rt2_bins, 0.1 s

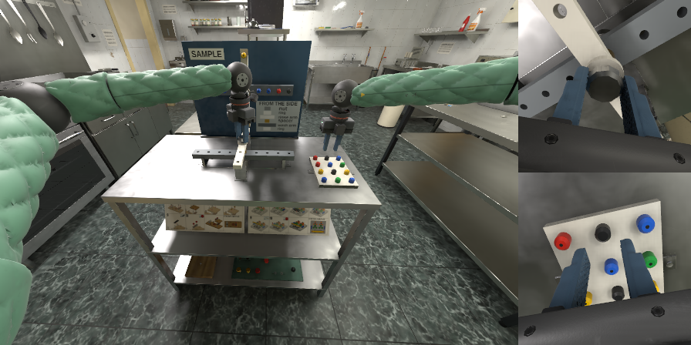R 787 -293 75, 0 0 -100, -3 -100 0, 32. L 772 70 127, 0 0 -100, -73 -68 0, 32. Camera 150 -2 429, 80 1 -61, 1 -100 0

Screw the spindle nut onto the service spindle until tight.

0 128 128 128 128 128 128 181 128 128 128 128 128 129 154
